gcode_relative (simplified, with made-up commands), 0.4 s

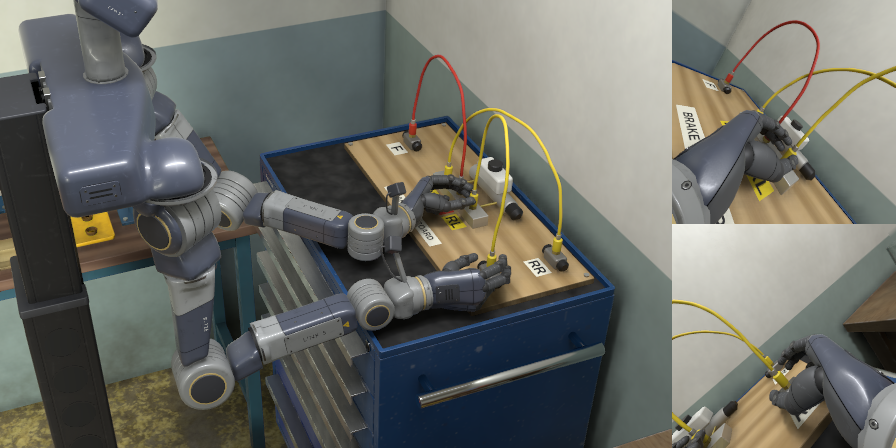R 616 -218 64, 81 56 -15, 58 -79 19, 41, tips 15 19 124, 24 75 125, 6 75 125, -10 40 65, -21 39 59. L 675 -24 63, 95 -26 -17, -29 -94 -19, 17, tips 21 -34 124, 24 -66 126, 6 -65 126, -10 -43 56, -22 -42 51. Base. Camera -105 -1406 1124, 28 76 -58, 94 -35 -1

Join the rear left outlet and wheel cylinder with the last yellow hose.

T1 G91 G1 X-25.6 Y-16.0 Z9.3 A0.0 B0.0 C0.0 S40.2
T1 M100 (thumb) 0.1 1.4 -0.2
T1 M100 (index) 0.0 -1.0 0.1
T1 M100 (middle) -0.2 -0.9 -0.2
T2 G91 G1 X-29.4 Y8.2 Z8.4 A0.0 B0.0 C0.0 S40.3
T2 M100 (thumb) -3.6 7.9 0.0
T2 M100 (index) 0.0 -2.1 0.3
T2 M100 (middle) 0.0 -4.5 -0.5
T2 M100 (ring) 0.2 1.3 5.4
T2 M100 (little) -0.3 1.4 3.8
